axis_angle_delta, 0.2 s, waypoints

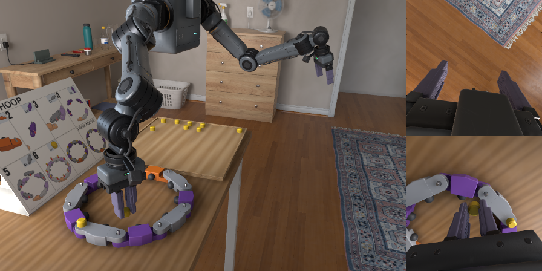R 333 -812 83, 0 1 -100, -40 -92 -1, 21. L 640 354 183, 21 28 -94, 57 -81 -11, 94. Base. Camera 762 -1337 561, -37 84 -40, 91 41 2

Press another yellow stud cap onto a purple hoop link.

right position: -0.5 -2.2 -0.1; rotation: -0.18 -0.08 0.98 3.6; gripper: 0.0
left position: 0.0 0.0 0.0
base: 0.0 0.0 0.0
